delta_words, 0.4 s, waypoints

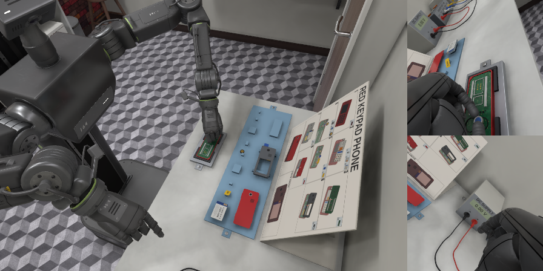R -170 521 188, 0 100 0, 93 0 -37, 61, tips 13 -11 103, 13 89 104, 5 37 63, -9 34 56, -18 33 50. L -36 737 566, 0 100 0, -12 0 99, 2, tips 14 -27 90, 15 -47 92, 6 -37 59, -8 -34 53, -18 -33 48. Camera 760, -6 78 62, 100 7 0

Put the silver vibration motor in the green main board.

R right 0 open 1t500500500i500500500m500500500r500500500l500500500 L down 6 close 2t500498499i500502499m500500501r500500500l500500501
